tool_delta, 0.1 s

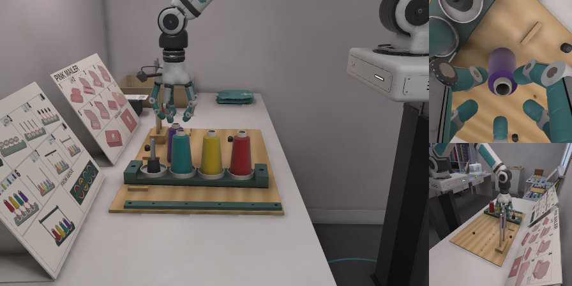R -107 318 1081, 0 100 -1, 29 1 96, 55, tips 0 -35 147, 34 -11 146, 21 29 147, -21 29 147, -34 -11 146. Base. Camera 471, 0 35 94, 100 -1 0

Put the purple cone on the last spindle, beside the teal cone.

R501502504500500500501t500500500i501500500m501501500r500500500l500500500 B500500500
